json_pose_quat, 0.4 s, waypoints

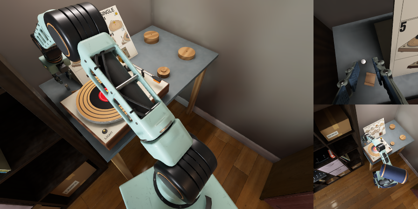R 733 243 898, 39 15 -91, 37 -93 0, 36. Base. Head -29 53. Camera -15 99 1441, 52 -29 -80, -49 -87 0
{"arm": {"position": [0.733, 0.243, 0.898], "rotation": [0.039, -0.959, -0.185, -0.213], "gripper": 0.036}, "base": [0.000, 0.000, 0.000], "head": [-0.512, 0.929]}

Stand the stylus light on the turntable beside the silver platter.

{"arm": {"position": [0.743, 0.256, 0.867], "rotation": [0.050, -0.949, -0.181, -0.253]}}
